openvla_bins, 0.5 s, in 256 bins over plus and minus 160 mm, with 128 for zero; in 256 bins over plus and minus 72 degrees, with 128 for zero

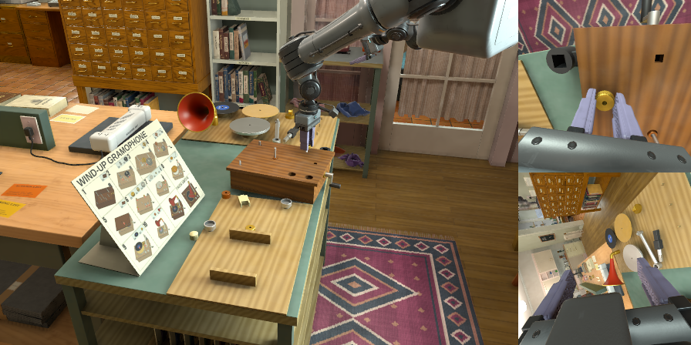R 333 -459 1660, -63 12 77, 40 90 19, 94. L 168 -98 1577, 1 88 48, -55 41 -73, 27. Base. Camera 798, -1 -87 -49

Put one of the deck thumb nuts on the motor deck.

128 128 128 128 128 128 255 128 132 130 128 128 128 1 128 128 128
